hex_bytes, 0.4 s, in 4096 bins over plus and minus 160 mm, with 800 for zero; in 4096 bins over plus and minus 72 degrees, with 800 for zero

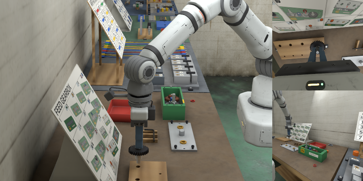R 15 576 1206, 0 100 0, 2 0 100, 11. Base. Camera 672, 0 33 95, 100 -1 0

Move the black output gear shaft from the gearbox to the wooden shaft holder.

8057FC818800800800FEC800800800
